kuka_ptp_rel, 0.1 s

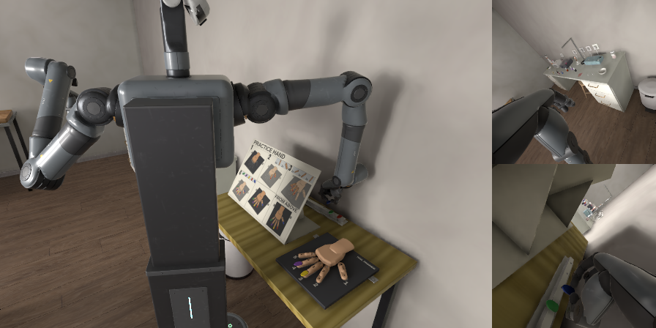R joints 11 103 -93 99 70 34 -8, 261 -582 69, 12 -15 -98, 88 47 4, 2, tips 17 31 108, 25 56 109, 6 44 69, -13 41 61. L joints -6 42 46 140 63 -110 9, 374 450 440, 0 0 -100, -100 0 0, 96, tips 17 13 122, 29 -106 123, 6 -107 125, -18 -107 121. Torso joints 810. Base. Camera -716 -105 716, 91 -9 -42, -10 -99 0

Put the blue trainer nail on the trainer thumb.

R: PTP_REL {A1 -1.60, A2 1.73, A3 -1.03, A4 0.74, A5 -2.45, A6 2.97, A7 -0.42}
R: GRIP(0.6)
